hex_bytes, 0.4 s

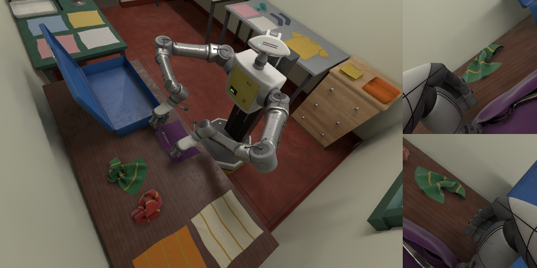R -126 908 624, -17 98 -13, -80 -21 -57, 44, tips 14 21 134, 25 81 136, 7 81 136, -11 44 71. L -10 948 457, -28 94 -20, 76 34 55, 29, tips 15 -27 134, 25 -72 135, 7 -74 135, -11 -43 71. Base. Camera 1776, 12 84 53, 99 -14 0

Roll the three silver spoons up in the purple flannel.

8008187F983C7FE8009268008008008008008008008008008008008008017E27C87C48027FFBFC8008008008008008008057FA800800800800800800800
